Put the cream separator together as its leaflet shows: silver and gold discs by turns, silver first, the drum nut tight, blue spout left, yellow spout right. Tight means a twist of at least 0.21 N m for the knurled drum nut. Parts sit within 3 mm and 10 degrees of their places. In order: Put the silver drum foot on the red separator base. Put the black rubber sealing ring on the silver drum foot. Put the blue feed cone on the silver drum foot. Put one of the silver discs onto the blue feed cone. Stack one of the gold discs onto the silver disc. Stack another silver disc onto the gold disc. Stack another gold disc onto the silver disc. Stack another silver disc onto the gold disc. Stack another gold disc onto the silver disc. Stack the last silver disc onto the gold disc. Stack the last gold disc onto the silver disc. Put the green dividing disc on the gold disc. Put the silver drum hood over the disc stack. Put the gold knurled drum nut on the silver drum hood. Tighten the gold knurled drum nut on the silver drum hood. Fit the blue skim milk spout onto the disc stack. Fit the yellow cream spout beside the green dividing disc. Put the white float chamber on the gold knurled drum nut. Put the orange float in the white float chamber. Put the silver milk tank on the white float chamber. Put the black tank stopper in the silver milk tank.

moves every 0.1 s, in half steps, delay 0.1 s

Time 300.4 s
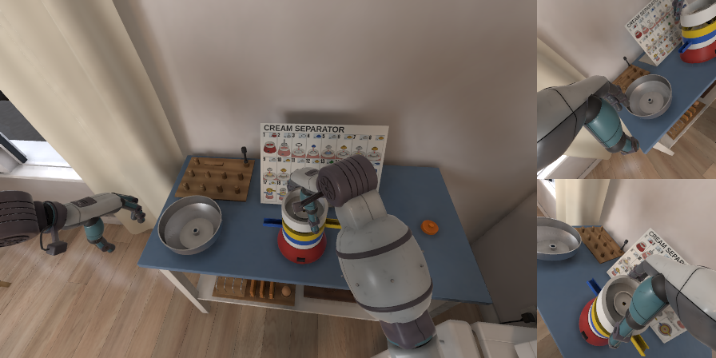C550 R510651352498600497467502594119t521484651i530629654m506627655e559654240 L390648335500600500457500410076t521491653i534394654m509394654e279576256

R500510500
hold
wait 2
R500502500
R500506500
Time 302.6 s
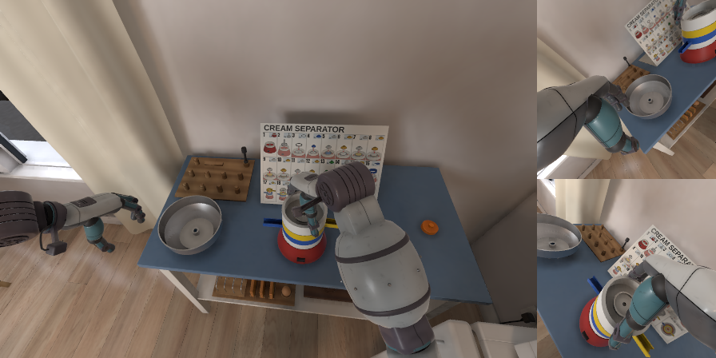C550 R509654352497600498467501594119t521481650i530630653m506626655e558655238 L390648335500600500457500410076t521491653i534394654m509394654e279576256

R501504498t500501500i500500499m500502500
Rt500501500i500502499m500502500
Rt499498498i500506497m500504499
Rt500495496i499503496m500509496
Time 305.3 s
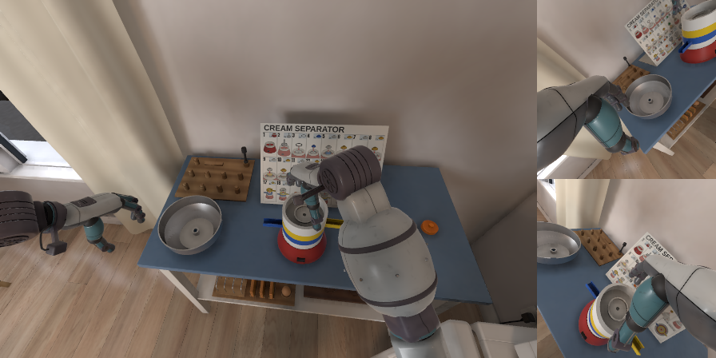C550 R510645352498600497467502594115t521480649i526635651m506596644e560652244 L390648335500600500457500410076t521491653i534394654m509394654e279576256

Rt500505502i497496501m502475458
Rt500502501
hold
hold
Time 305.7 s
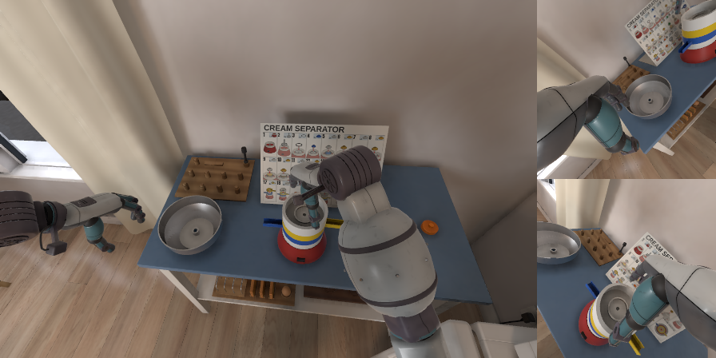C550 R510645352498600497467502594086t521486652i522629653m508555594e560652244 L390648335500600500457500410076t521491653i534394654m509394654e279576256

hold
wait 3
R507502501500502500500t500503501i500490502
R516506500500504500500t500506501i500486502
R527510502500506500500t500509501i500485501
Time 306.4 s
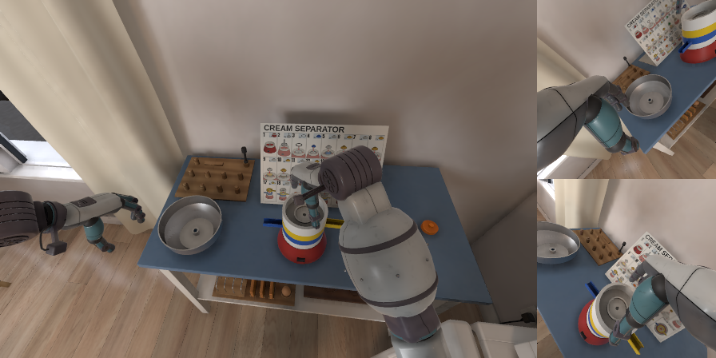C550 R511645352498600497468502595077t521490653i522620654m508555593e561652243 L390648335500600500457500410076t521491653i534394654m509394654e279576256

R538512502500508500500t500510500i500489500
R551516502501512498500t500510500i500490500
R557520502501514498500t500510500i500490496e504502469
R562522501501514498500t500510500i501489490e502504470
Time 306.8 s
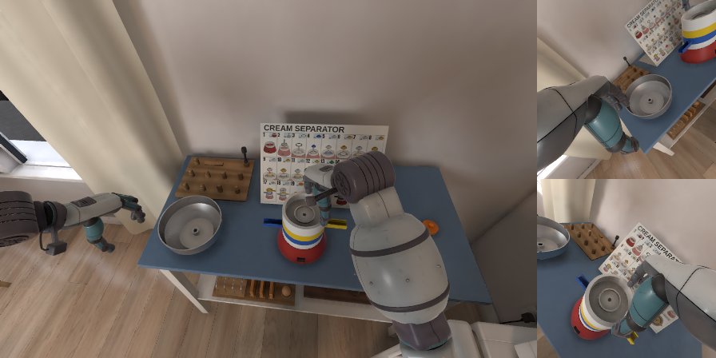C550 R521649353498600498476501597057t521503653i522605653m508555593e562652238 L390648335500600500457500410076t521491653i534394654m509394654e279576256

R565522501501514498500t500510499i502490486
R567524502500514500500t500510493i502491485
R565522504501516498500t502511485i502492491
R564522503500516497500t502510482i501491496
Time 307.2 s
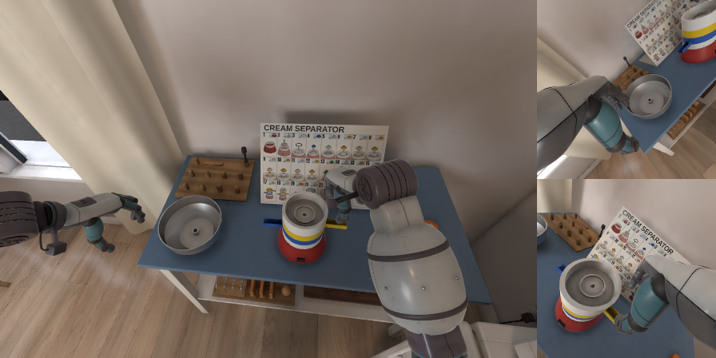C550 R534653354497600499485501599037t522516649i524592637m508555593e563652233 L390648335500600500457500410076t521491653i534394654m509394654e278576256

R564522503500514497500t501508487i501490500
R565522501501514498500t501508494i501493500
R565524501501516498500t500509498i500495500
R564522503501516498500t500508500i500496500
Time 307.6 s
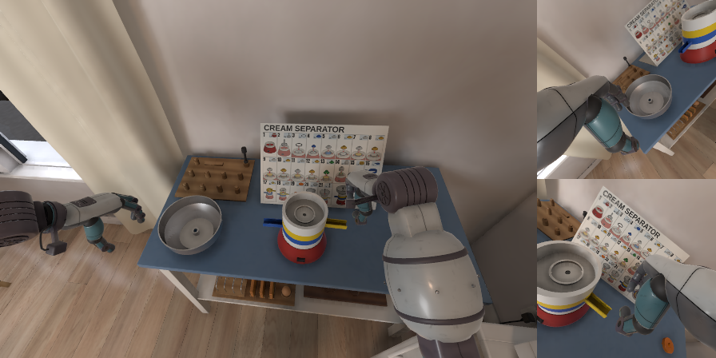C550 R549658355498600499498501600019t524529633i526581635m508554593e565652227 L390648335500600500457500410076t521491653i534394654m509394654e278576256

R564522503501514498500t500507500e496502489
R564522503500514497500t500505500i500499500e495502490
R564522503500516497500t501500499i501496498m500500499
R564522503501516498500t500498500i500499500m501500500
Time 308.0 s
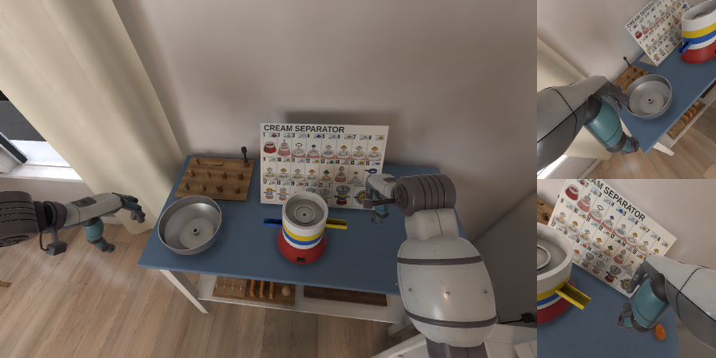C550 R563663356498600500509501600010t524536633i526578635m508554592e564652225 L390648335500600500457500410076t521491653i534394654m509394654e279575256

R565524501501514498500t500501500
R565522501501514498500t500501500i500499500
R564522503500516497500t500506498i501495498m500500497
R564524503500516497500t500502500i500501500m499500500
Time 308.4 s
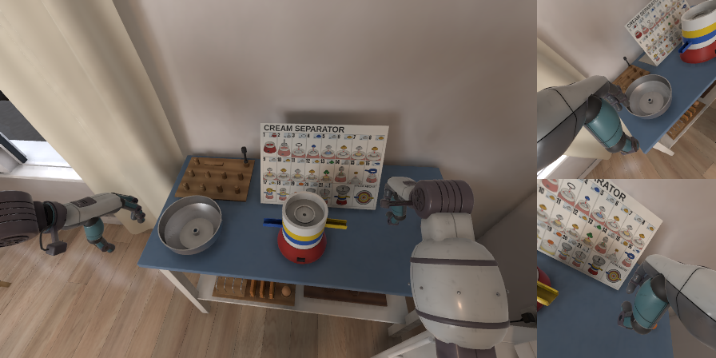C550 R577668357498600500520500598008t524537633i527576635m509554592e565652225 L390648335500600500457500410076t521491653i534394654m509394654e279575256

R564522503501514498500t500502501
R564522503501514498500t500500501m500500502
R564522503501516498500
R564522503501516498500
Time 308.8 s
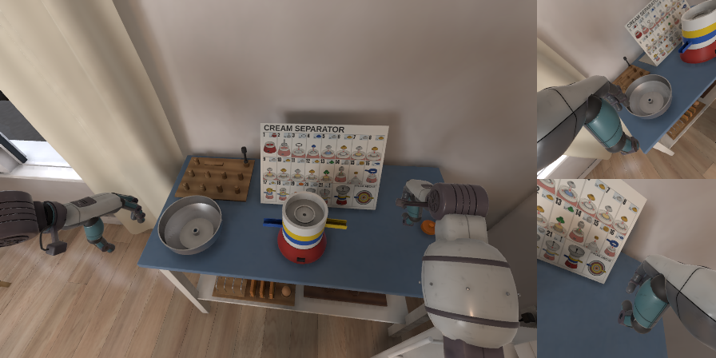C550 R590672358499600500529500596008t524538633i526578635m508554593e565651225 L390648335500600500457500410076t521491653i534394654m509394654e279575256

R565522501500514497500
R564520503500514497500
R564522503501516498500
R564524503503516497500
